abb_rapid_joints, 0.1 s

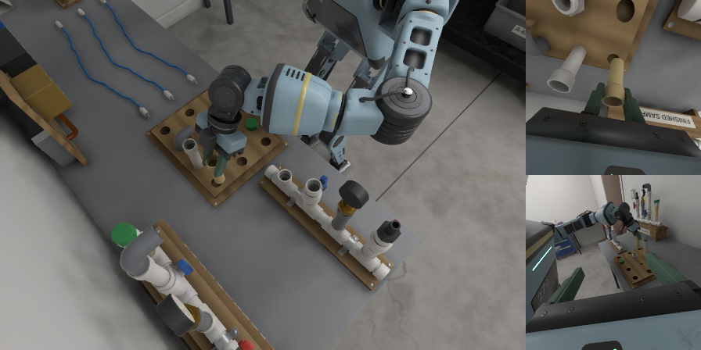R joints 53 42 17 127 -62 82 -22, 393 -231 1147, 20 96 -18, 98 -21 -1, 110. L joints 119 37 -87 90 -111 80 -121, 648 214 966, 43 5 -90, -10 100 1, 33. Torso joints 396. Base. Camera 754 592 1637, -24 -38 -89, -79 61 -5
T_ROB_R: MoveAbsJ [53.3,41.7,16.9,126.8,-62.3,81.6,-22.0], vmax, fine, tool0;
T_ROB_R: g_MoveTo 110.0;
T_ROB_L: MoveAbsJ [118.7,37.4,-87.2,90.1,-111.4,80.5,-120.7], vmax, fine, tool0;
T_ROB_L: g_MoveTo 32.8;
Set_torso [396.3];
Set_base [0.0,0.0,0.0];

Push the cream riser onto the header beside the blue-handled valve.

T_ROB_L: MoveAbsJ [121.3,44.5,-85.4,98.3,-108.7,84.0,-120.5], vmax, fine, tool0;
T_ROB_L: g_MoveTo 0.3;
Set_base [-0.1,0.2,0.0];
